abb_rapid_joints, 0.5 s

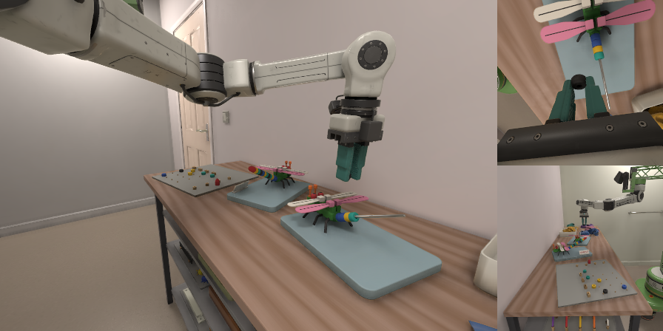R joints -54 78 83 85 -74 -98 58, 846 108 195, 0 9 -100, 100 6 0, 20. Torso joints 517. Base. Camera 513 -275 325, 27 93 -23, 96 -28 -1
MoveAbsJ [-54.3,78.5,83.0,85.0,-73.6,-98.3,57.7], vmax, fine, tool0;
g_MoveTo 20.2;
Set_torso [516.6];
Set_base [0.0,0.0,0.0];

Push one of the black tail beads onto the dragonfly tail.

MoveAbsJ [-54.4,78.4,82.9,84.9,-73.7,-98.2,57.9], vmax, fine, tool0;
g_MoveTo 12.7;
Set_base [-0.4,-4.3,-0.5];
